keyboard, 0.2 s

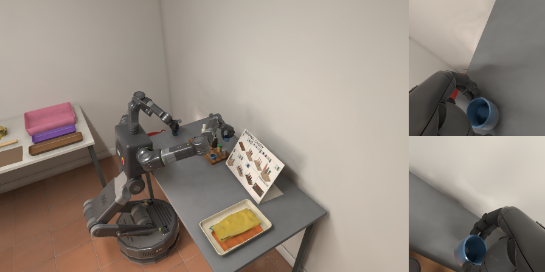R 141 1146 1589, 0 100 1, 89 -1 46, 40, tips 15 18 124, 24 73 125, 6 74 126, -10 42 56, -22 41 51. L -275 1249 1817, 1 100 -1, -26 -1 -96, 64, tips 15 -7 124, 23 -86 126, 6 -87 125, -10 -41 66, -21 -40 59. Base. Camera 1281, -1 58 81, 100 2 0

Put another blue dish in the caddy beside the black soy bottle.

R> a22 s18 e7 x15 L> x1
